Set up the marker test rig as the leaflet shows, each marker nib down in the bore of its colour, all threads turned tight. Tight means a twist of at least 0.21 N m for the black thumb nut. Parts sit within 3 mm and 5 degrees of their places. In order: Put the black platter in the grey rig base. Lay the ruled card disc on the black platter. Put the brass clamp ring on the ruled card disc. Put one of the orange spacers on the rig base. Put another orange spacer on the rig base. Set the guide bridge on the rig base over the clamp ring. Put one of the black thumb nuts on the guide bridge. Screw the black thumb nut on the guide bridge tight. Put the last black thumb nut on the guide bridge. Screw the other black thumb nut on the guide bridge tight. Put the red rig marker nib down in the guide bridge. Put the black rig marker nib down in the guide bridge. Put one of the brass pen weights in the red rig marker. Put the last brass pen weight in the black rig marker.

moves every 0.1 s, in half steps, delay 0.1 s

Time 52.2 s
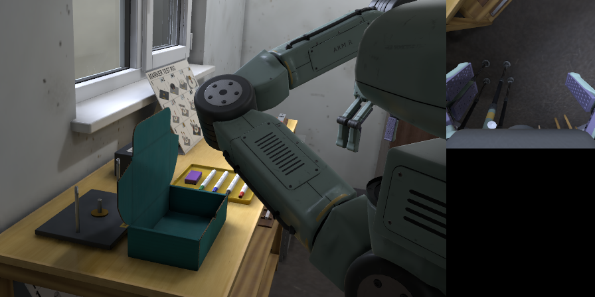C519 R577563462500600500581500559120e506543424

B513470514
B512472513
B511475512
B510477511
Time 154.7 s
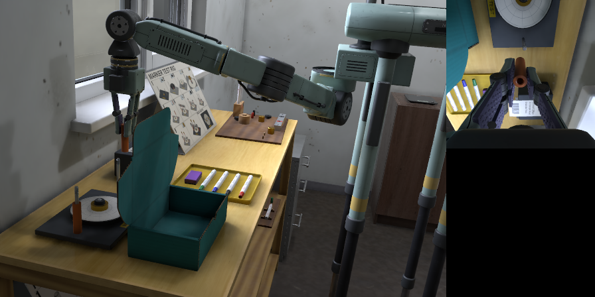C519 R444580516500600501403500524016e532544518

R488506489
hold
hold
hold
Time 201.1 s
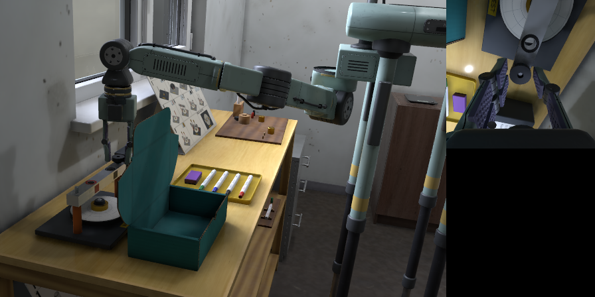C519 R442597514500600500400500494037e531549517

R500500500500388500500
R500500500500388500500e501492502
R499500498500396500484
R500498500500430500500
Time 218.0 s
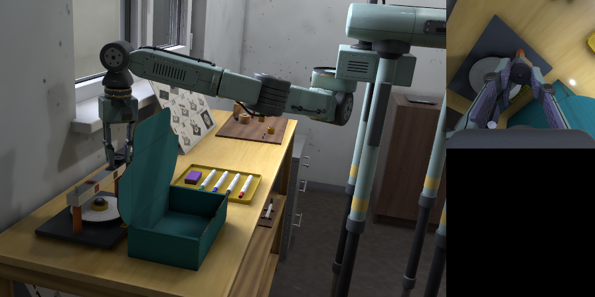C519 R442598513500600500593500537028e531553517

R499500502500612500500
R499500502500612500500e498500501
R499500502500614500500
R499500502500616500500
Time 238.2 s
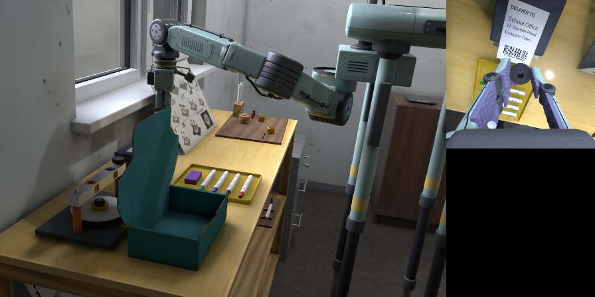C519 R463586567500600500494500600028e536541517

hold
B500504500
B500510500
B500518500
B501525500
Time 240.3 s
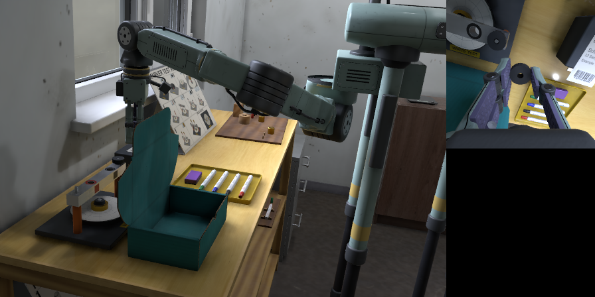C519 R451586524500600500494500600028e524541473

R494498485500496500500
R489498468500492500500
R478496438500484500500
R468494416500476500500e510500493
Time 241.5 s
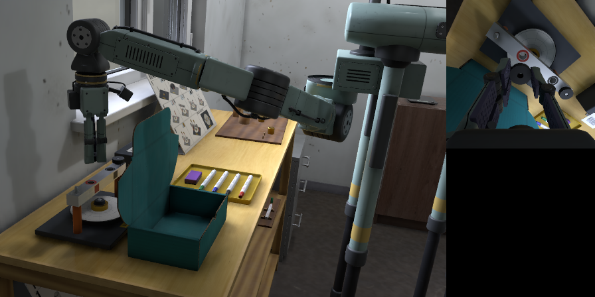C519 R436584482501600501456500590028e522544474

R481534454497488503500
R490528478498494501500
R496516493
hold
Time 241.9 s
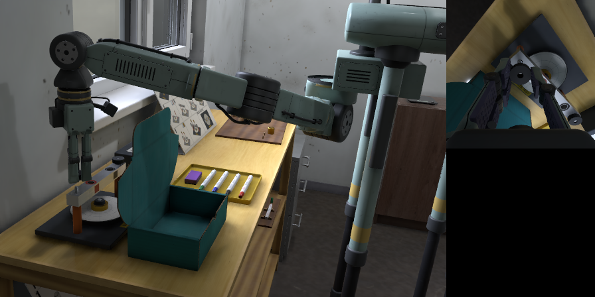C519 R431591468500600500445500583028e519547475

R500500500
hold
hold
R500504500
R500506500
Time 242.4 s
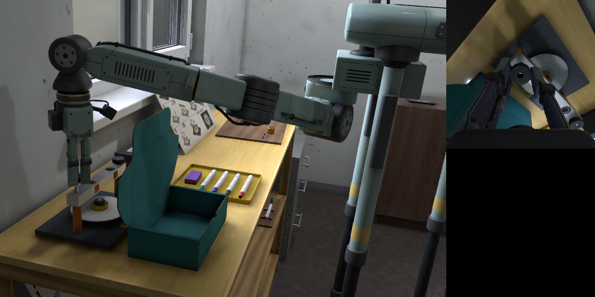C519 R431592467500600500445500583028e519548475

R500510500
R500512500
R500514500
R500512500
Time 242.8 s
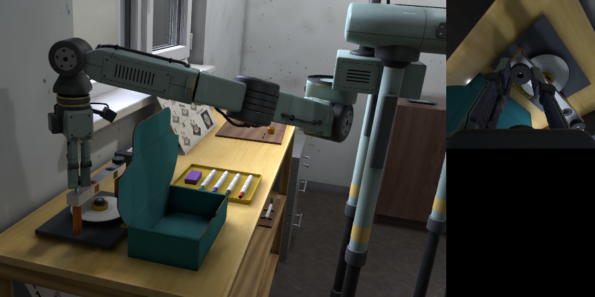C519 R431594467500600500445500583028e519549474

R500512500
R500510500
R500508500
hold
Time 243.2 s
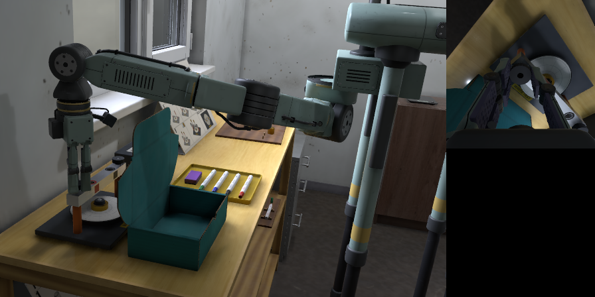C519 R431596467500600500445500583028e519550474

hold
R500500500501542502500
R500500500501584502500e503500497
R500500500500608500500
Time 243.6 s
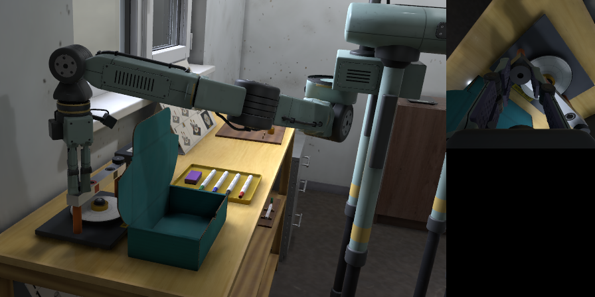C519 R431596468500600500452500588028e520550474

R500500500500608500500
R500500500500608500500e498508499
R500500500500608500500
R498500501500606500500e498502501
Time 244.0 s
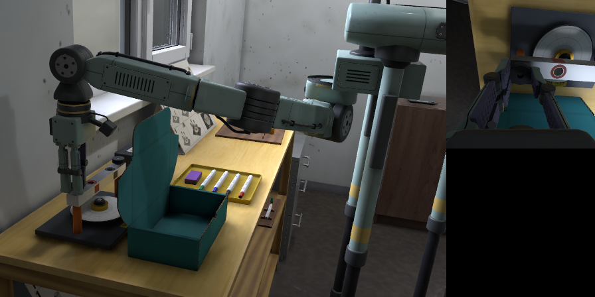C519 R431597467500600500527500596028e520552473

R498500501500606500500
R498500501500610500500
R500500500500608500500e500502500
R500500500500608500500
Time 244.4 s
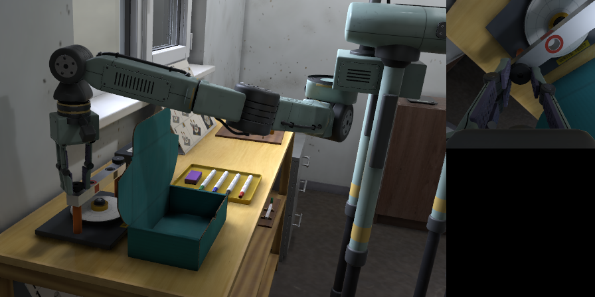C519 R431597467500600500586500552028e519553473

R500500500500606500500
R501500502500608500500e498504499
R501500502500608500500
R501500502500608500500e498498501
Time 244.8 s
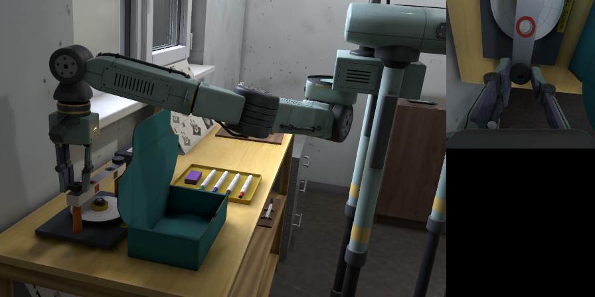C519 R431597467500600500599500488028e519554473

R501500502500608500500
R501500502500608500500
R501500502499602498500e496504501
R501500502499568498500
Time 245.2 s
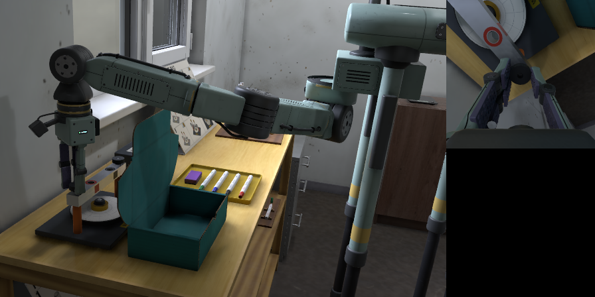C519 R431597467500600500556500417028e519554473

hold
R501500502500504500500
hold
R501500502500500500510
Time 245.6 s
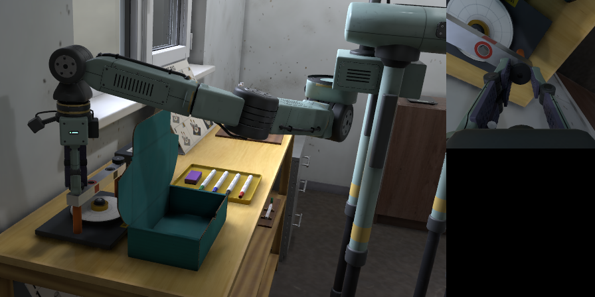C519 R431597467500600500529500404028e519554473

R501500502500504500509
hold
R502500499500492500500
R501500498500474500500
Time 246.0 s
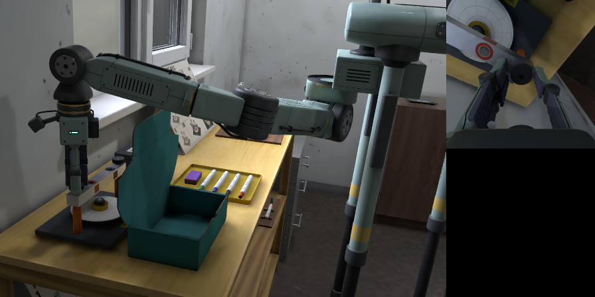C519 R431597468500600500527500404037e519555473

R499500498500442500500e499494502
R500500500500410500500
R501500502500392500500e500496500
R500500500500390500500
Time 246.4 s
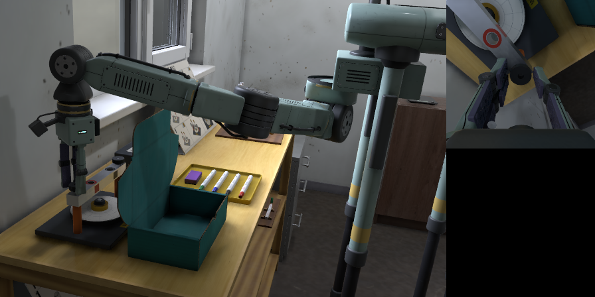C519 R431597468500600500568500426037e519554473

R500500500500388500500e502492501
R500502500500390500500
R500500500500388500500
R500500500500388500500e498498501
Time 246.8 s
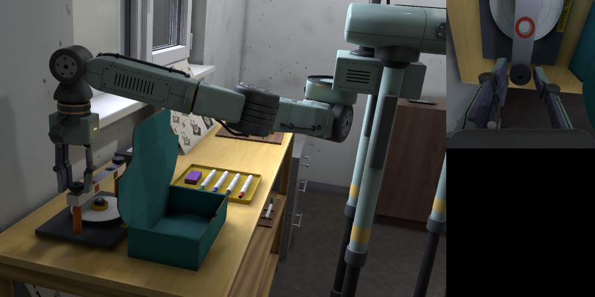C519 R431597467500600500600500496037e519553473

R500500500500388500500
R500500500500388500500e502490501
R500500500500386500500
R499498498500386500500
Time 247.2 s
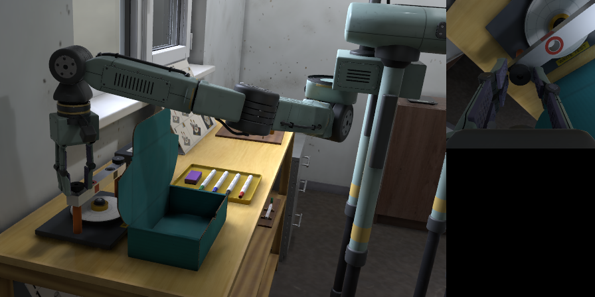C519 R431597468500600500573500568037e519553473

R500500500501388502500e501496498
R500500500500392500500
R500500500500388500500e502490501
R499500502500386500500
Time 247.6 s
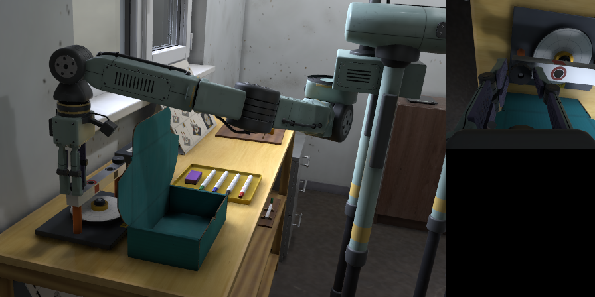C519 R431597467500600500502500600037e520552473

R500500500500388500500
R500500500500390500500e501494502
R500500500500390500500
R500500500500388500500e507488502
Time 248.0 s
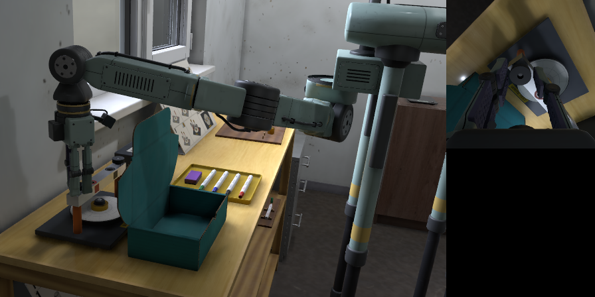C519 R431597467500600500430500572037e520550474

R500500500500388500500
R499500498500390500500
R500500500500388500500e502492501
R500500500500390500500
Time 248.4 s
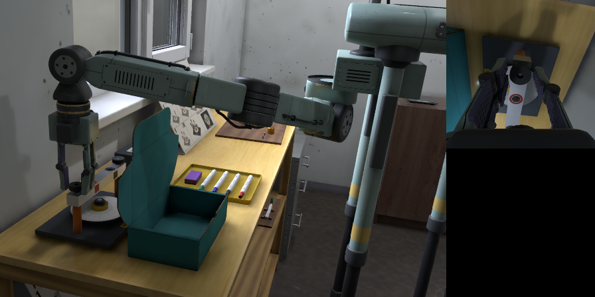C519 R431597467500600500400500501037e520549474

R500498500500388500500
R500500500500388500500e505490503
R500500500500388500500
R502498499498396501484
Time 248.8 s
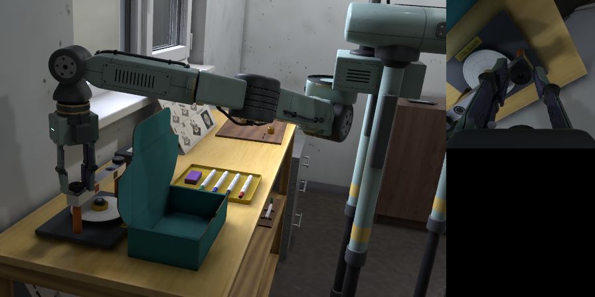C519 R431597467500600500429500429037e520547474

R500500500500430500500
R499502498500466500500
R500500500500498500500
R501500502500518500500
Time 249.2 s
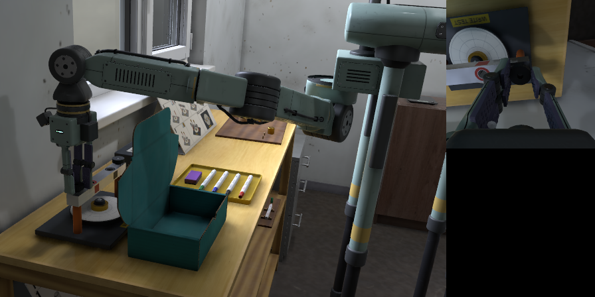C519 R431597467500600500465500406028e520546475

R501500502500556500500e502498499
R501500502500590500500
R501500502500608500490
R501500502500614500500e501508498
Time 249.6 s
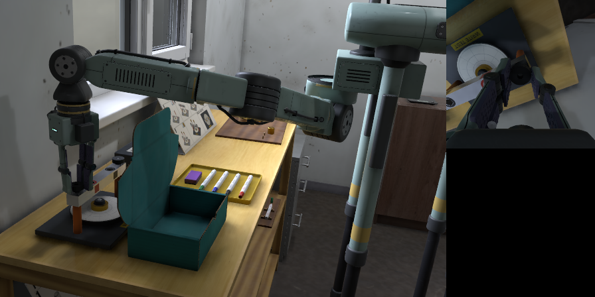C519 R431597467500600500428500430028e520547474

R501500502500616500500
R500500500500612500500e499506498
R500500500500612500500
R500500500500612500500e499506498
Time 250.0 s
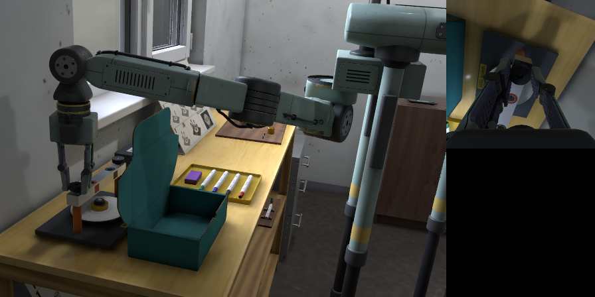C519 R431597467500600500400500504028e520549474

R500500500500614500500
R500500500500612500500e500502500
R500500500500612500500
R500500500500612500500
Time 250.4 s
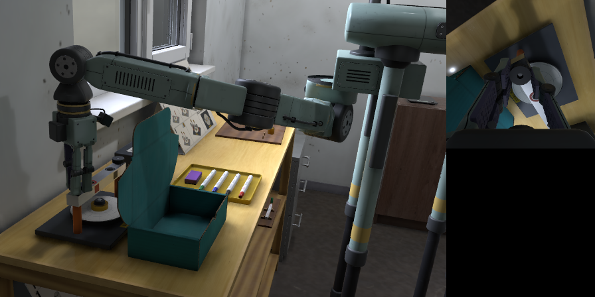C519 R431597467500600500426500567028e520550474

R500500500500612500500e498506499
R500500500500612500500
R500500500500612500500
R500500500500612500500e498504501
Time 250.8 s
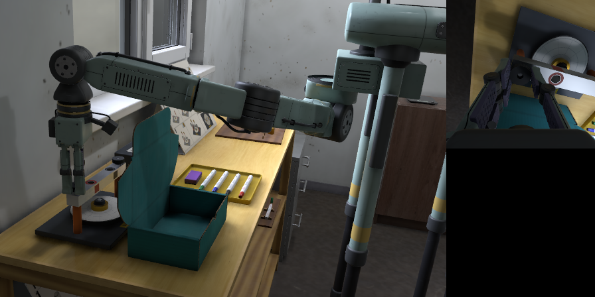C519 R431597468500600500507500600028e520551473

R500500500500612500500
R500500500500612500500
R500500500500614500500e500502500
R500500500500612500500
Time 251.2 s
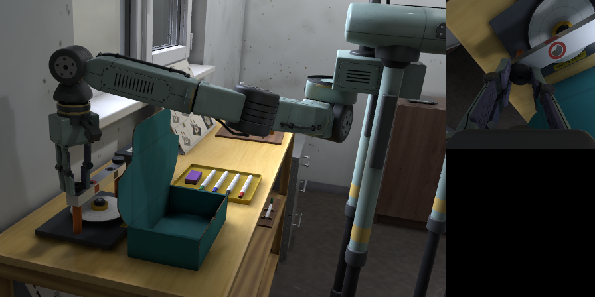C519 R431597467500600500576500565028e519553473

R500500500500612500500
R500500500500610500500e500504500
R500500500500612500500
R500500500500612500500e500500500
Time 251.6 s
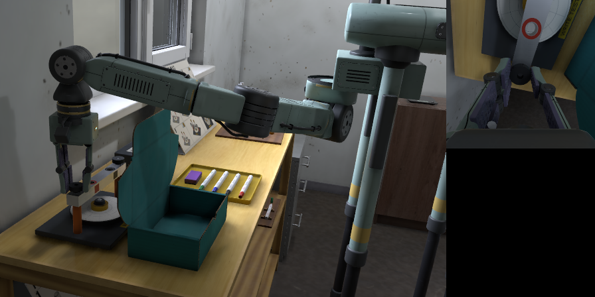C519 R431597467500600500600500491028e519553473

R500500500500614500500
R500500500500612500500
R500500500500614500500e500502500
R500500500500606500500
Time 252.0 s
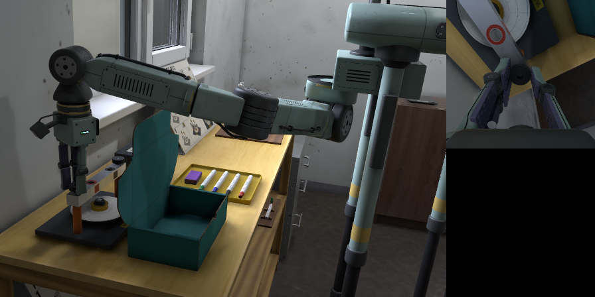C519 R431597467500600500563500422028e519554473

R501500502500568500500
hold
hold
hold
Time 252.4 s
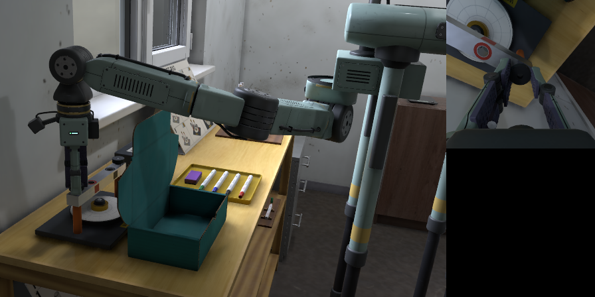C519 R431597467500600500527500404028e519555473

R501500502500504500510
R501500502500504500509
R501500502500494500500
R500500500500474500500
R499500498500440500500e502492501
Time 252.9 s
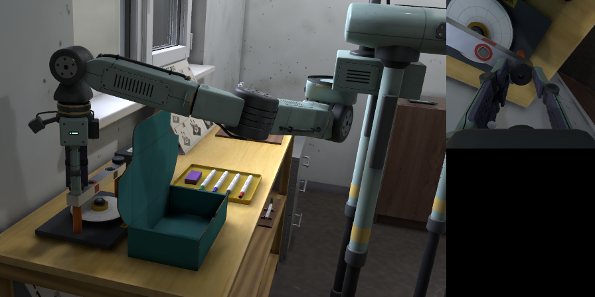C519 R431597468500600500527500404037e519555473

R500500500500408500500
R500498500500392500500
R500500500500388500500e500498500
R499502498500388500500
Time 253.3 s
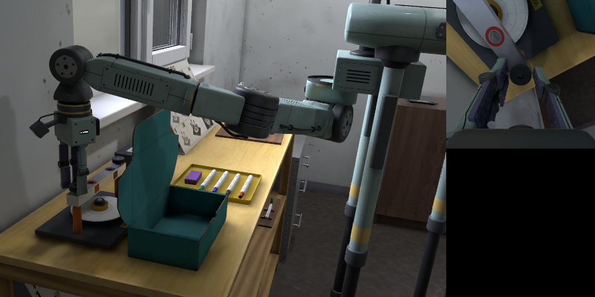C519 R431597468500600500574500433037e519554473

R500500500500388500500e502492501
R500500500500390500500
R500498500500388500500
R500500500500388500500e502496499
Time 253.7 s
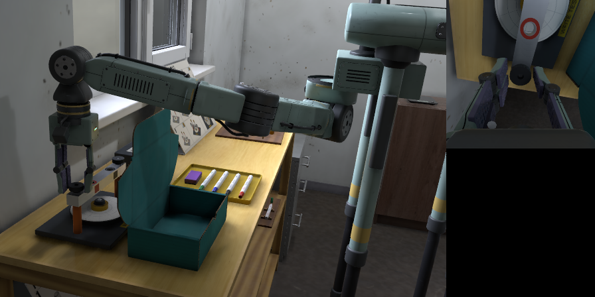C519 R431597468500600500600500496037e519553473

R500502500500388500500
R500500500500390500500
R500500500500388500500e504494501
R500500500500388500500
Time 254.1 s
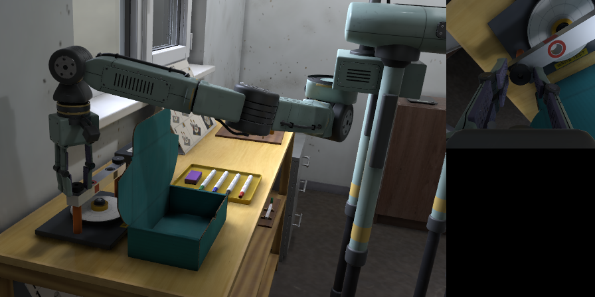C519 R431597467500600500566500575037e519553473

R500498500500388500500
R500500500500390500500e502492501
R500500500500388500500
R500500500500388500500
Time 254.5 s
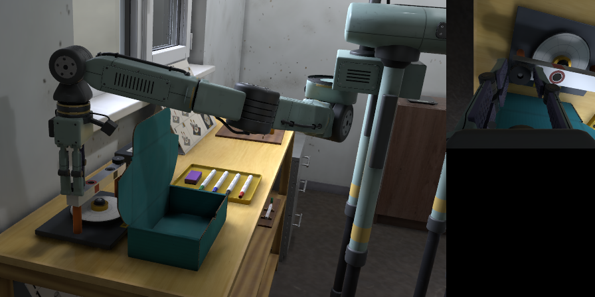C519 R431597468500600500493500600037e519551473

R500500500500390500500e504494501
R500500500500388500500
R500498500500390500500
R500500500500390500500e502492501
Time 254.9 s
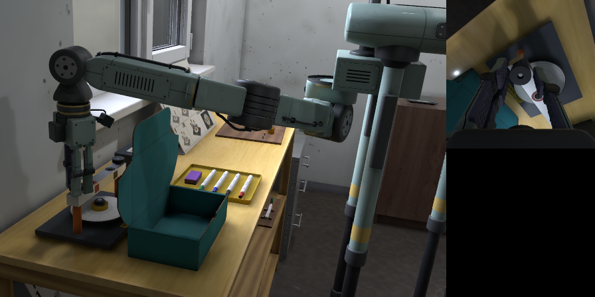C519 R431597467500600500424500564037e520550474

R500502500500386500500
R500500500500388500500
R500500500500388500500e501494502
R500500500500388500500
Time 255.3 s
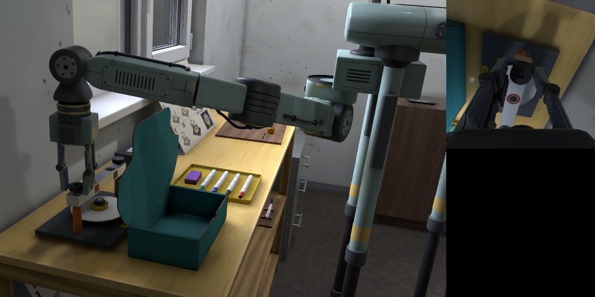C519 R431597467500600500400500491037e520549474

R500500500500390500500e503486503
R500500500500386500500
R500498500498394501484
R500500500500428500500
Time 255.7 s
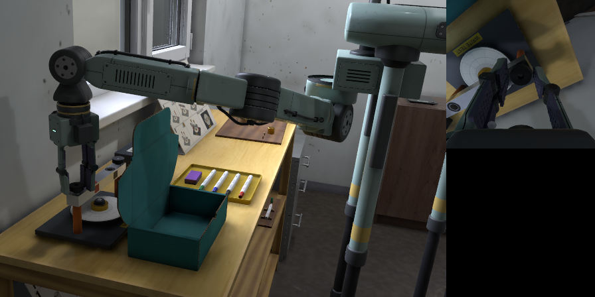C519 R431597467500600500436500423037e520547474

R500500500500466500500
R500500500500498500500
R501500502500520500500
R500500500500556500500e500500500
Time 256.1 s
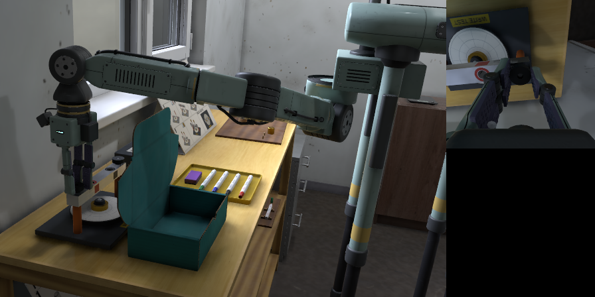C519 R431597467500600500464500407028e520547474

R500500500500590500500
R501500502500608500490e501504498
R501500502500612500500
R501500502500614500500
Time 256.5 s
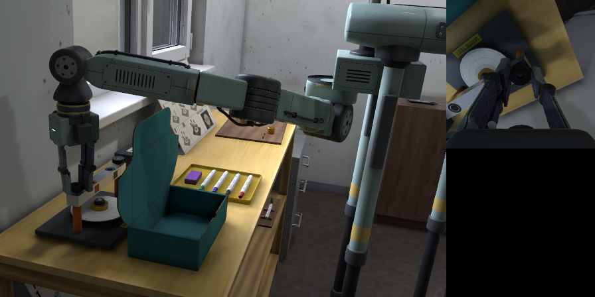C519 R431597467500600500421500439028e520547474

R501500502500614500500e499506498
R501500502500612500500
R501500502500612500500
R501500502500614500500e498506499
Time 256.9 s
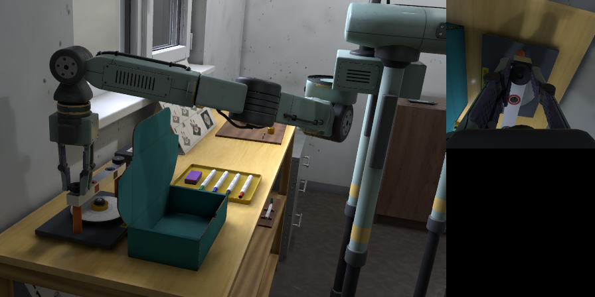C519 R431597467500600500401500514028e520549474

R501500502500612500500
R500500500500614500500
R500500500499614498500e496506501
R500500500500612500500
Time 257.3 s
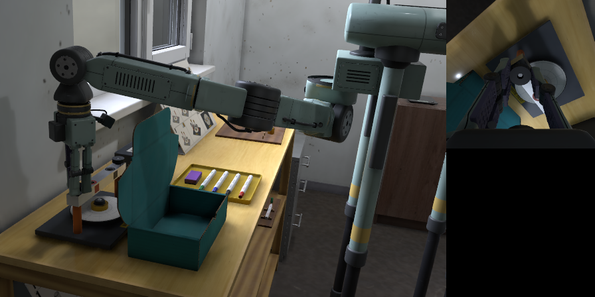C519 R431597467499600500441500581028e520551473

R500500500500610500500e500502500
R500500500500612500500
R500500500500614500500e498502501
R500500500500612500500
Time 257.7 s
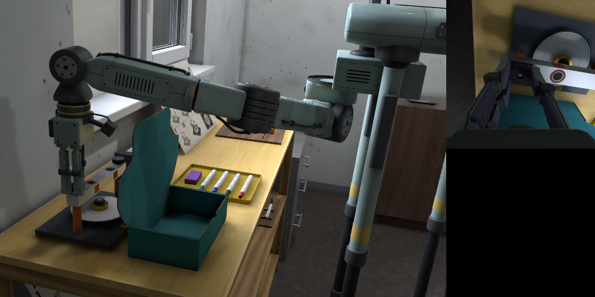C519 R431597467500600500517500598028e520552473

R500500500500614500500
R500500500500610500500e498502501
R500500500500612500500
R500500500500614500500
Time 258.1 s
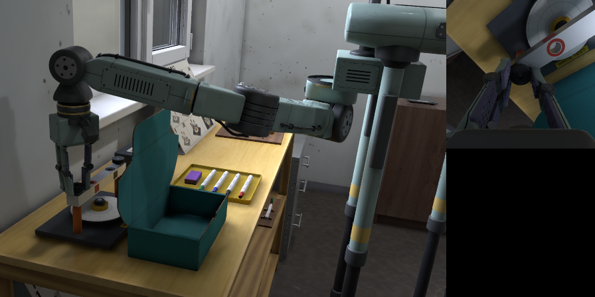C519 R431597468500600500576500565028e519553473

R500500500500612500500e500502500
R500500500500612500500
R500500500500612500500
R500500500500612500500e500502500
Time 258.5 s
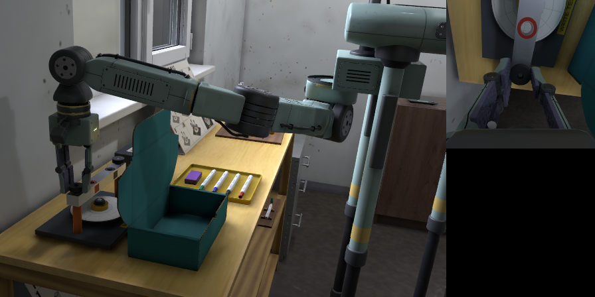C519 R431597467500600500598500481028e519554473

R500500500500612500500
R500500500500612500500
R500500500500604500500e500500500
R500500500500568500500
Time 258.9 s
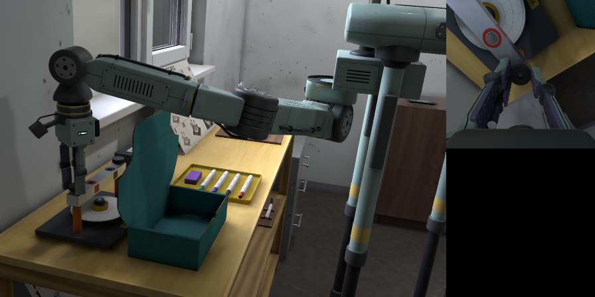C519 R431597467500600500554500416028e519555473

hold
hold
hold
R500500500500502500510
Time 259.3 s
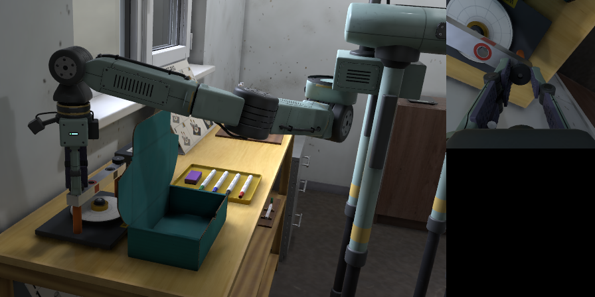C519 R431597467500600500527500404028e519554473

R500500500500504500509
R500500500500494500500
R500500500500476500500
R500500500500440500500
